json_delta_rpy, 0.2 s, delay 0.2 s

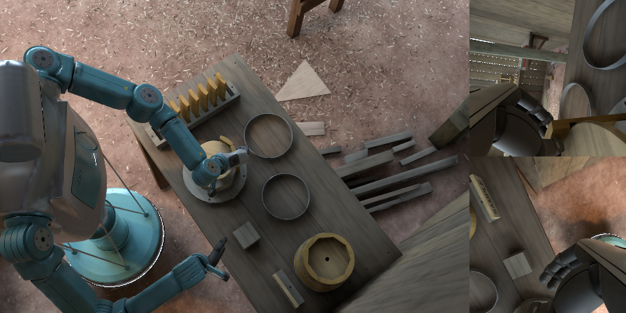R 505 -230 231, 55 72 -42, -26 -33 -91, 29, tips 15 24 124, 21 69 125, 4 69 125. L 570 91 160, -3 57 -82, -98 -18 -8, 10, tips 16 -33 124, 21 -59 125, 4 -59 125. Base. Camera 498 -487 1683, 4 35 -94, 100 -8 2

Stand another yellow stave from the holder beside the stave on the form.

{"left": {"grip": 0.16, "thumb": {"thumb_x": -0.1, "thumb_y": 3.0, "thumb_z": 0.3}, "index": {"index_x": 0.1, "index_y": -2.8, "index_z": 0.4}, "middle": {"middle_x": 0.0, "middle_y": -1.8, "middle_z": 0.1}}}
